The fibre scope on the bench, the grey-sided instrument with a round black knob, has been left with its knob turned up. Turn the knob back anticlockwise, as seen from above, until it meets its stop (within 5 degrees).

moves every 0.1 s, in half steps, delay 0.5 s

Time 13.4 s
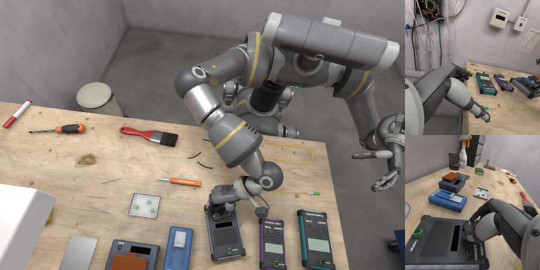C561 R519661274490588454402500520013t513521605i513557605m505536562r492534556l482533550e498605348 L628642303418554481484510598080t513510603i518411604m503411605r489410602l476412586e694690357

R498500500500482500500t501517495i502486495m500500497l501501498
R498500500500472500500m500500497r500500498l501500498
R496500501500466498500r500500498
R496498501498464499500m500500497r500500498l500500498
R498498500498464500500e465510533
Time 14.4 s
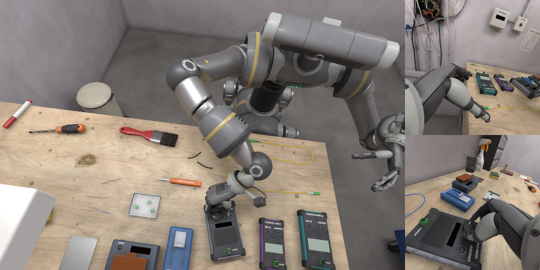C561 R519661274503588453400500493011t513522604i513555605m505537557r492534551l483533546e491605355 L628642303418554481484510598080t513510603i518411604m503411605r489410602l476412586e694690357

R498500499500462500500
R498500499500464500500
R498500499500464500500t502515496i502485495r499501499l500501499e476522529
R498500499500464498500
R498500499500464498500
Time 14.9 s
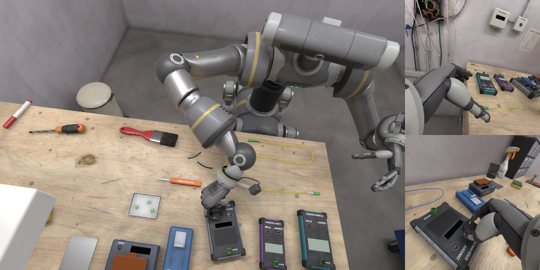C561 R519661274519588457409499459010t512523604i513555605m505537554r492534549l482533545e484608364 L628642303418554481484510598080t513510603i518411604m503411605r489410602l476412586e694690357

R500500498500462500500
R500500498500462500500
R498500499500464500500
R498500499500464500500
R500500498500462500500
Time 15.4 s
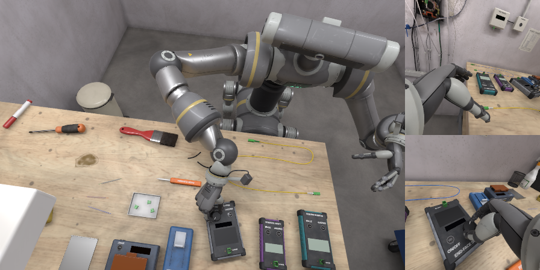C561 R518661274533588466428500431011t513523604i513555605m505538553r491535548l482535543e478612371 L628642303418554481484510598080t513510603i518411604m503411605r489410602l476412586e694690357

R500500498500462500500
R500500498500462500500
R499500496500462500500
R499500496500462500500
R500500498500464500500
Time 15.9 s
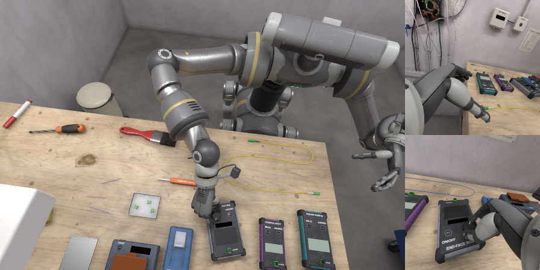C561 R518661274542588479456499410011t513523604i513555605m505538553r491535547l482535543e475614375 L628642303418554481484510598080t513510603i518411604m503411605r489410602l476412586e694690357

R500498498498468500500
R500498500498472500500
R502498500500480500500
R502500500500486500500
Rt499516495r500501499
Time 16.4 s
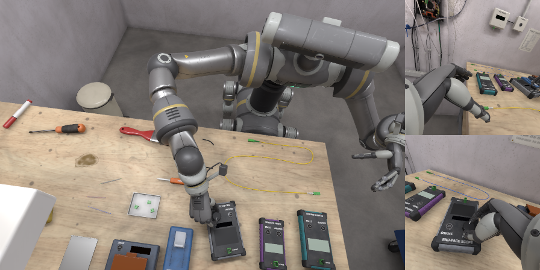C561 R518661273547588495489500401011t513522605i513555605m505538553r491535547l482535543e475617374 L628642303418554481484510598080t513510603i518411604m503411605r489410602l476412586e694690357

hold
hold
R500498500t499508498i501493498
R500496500500498502500t501500500i500499500r500499500
R500494500t500499500i500501500
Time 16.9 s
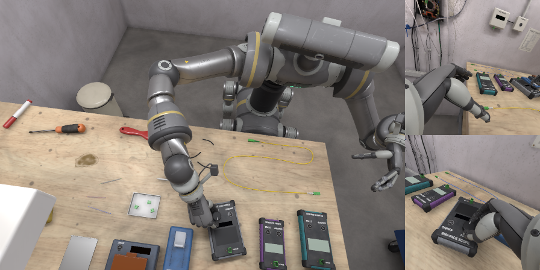C561 R518661273547588504511499401011t514522605i513555605m505538553r491535547l482535543e476620370 L628642303418554481484510598080t513510603i518411604m503411605r489410602l476412586e694690357

R500490500500500500500
R498482500t500499500i500501500
R494474500t500498500r500500501
R485458498t499495500i500505500m500499504r500498502l500499501
R477442498t499492500i500509500m500498506r500499505l500498504
R467428498t499490500i500511500m500499507l500499503
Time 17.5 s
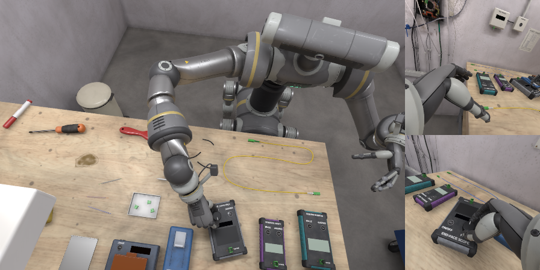C561 R518660273547588505513499401013t514521605i512556605m505538553r491535547l482535543e476620370 L628642303418554481484510598080t513510603i518411604m503411605r489410602l476412586e694690357

R462422497t499489500i500512500m500500505r500500503e505492495
R464430495t500489500i500512500m500501504r500500502l501499503e505506488
R468444496t500489500i500511500r500500502e506512482
R479458497e505506488
R487474499m500500501r500500502l500500502e504506491
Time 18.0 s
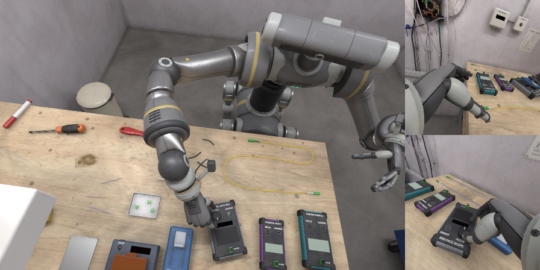C561 R515651273547588505512499401019t513517605i512560605m505536556r492534549l482534544e477617370 L628642303418554481484510598080t513510603i518411604m503411605r489410602l476412586e694690357

R494486500r500500502
hold
hold
hold
R500500500
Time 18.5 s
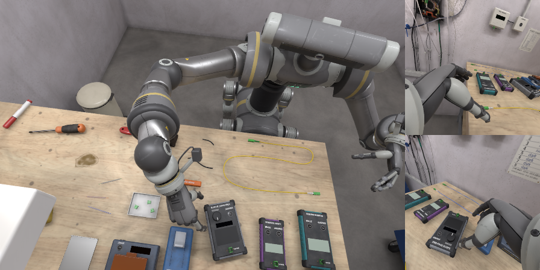C561 R507634272547588505512499401043t513501605i512578605m505537562r492534553l482532549e478617368 L628642303418554481484510598080t513510603i518411604m503411605r489410602l476412586e694690357

hold
hold
hold
hold
hold
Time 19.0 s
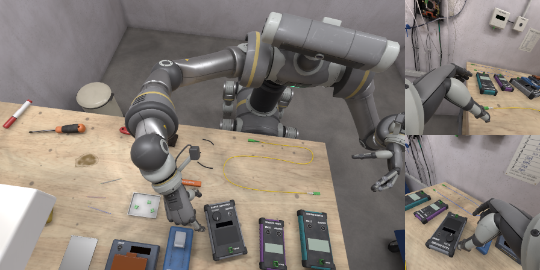C561 R506632272547588505512499401045t513500605i512579605m505537562r492534555l482533550e479618367 L628642303418554481484510598080t513510603i518411604m503411605r489410602l476412586e694690357

hold
hold
hold
hold
hold
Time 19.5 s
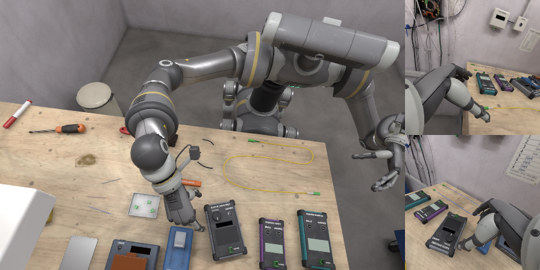C561 R506632272547588505513499401045t513500605i512579605m505537562r492534555l482533550e479618367 L628642303418554481484510598080t513510603i518411604m503411605r489410602l476412586e694690357

done
